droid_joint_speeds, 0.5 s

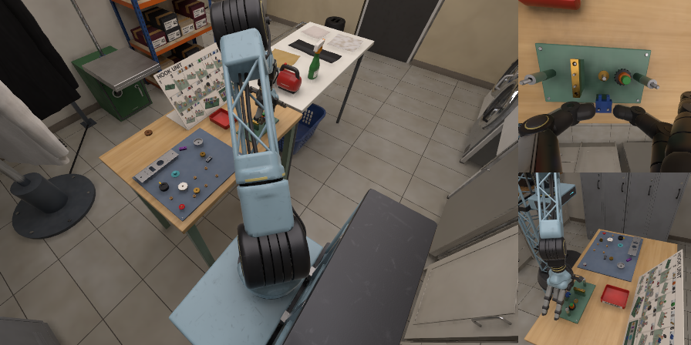R joints 42 52 -17 86 17 42 26, 520 -625 62, 0 -5 -100, -2 -100 5, 26, tips 0 -26 158, 30 124 158, 0 23 160, -30 124 157. Torso joints 579. Base. Camera -15 144 863, 36 -47 -81, -80 -60 0

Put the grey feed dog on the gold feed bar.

[-0.19, -0.23, -0.04, 0.24, -0.04, 0.01, 0.11, 0.77, 0.000, -0.008, 0.000, 0.000, 0.002, -0.003, 0.000, 0.010, 0.000, 0.000, 0.000, -0.003, 0.000, 0.000, 0.000, 0.000]
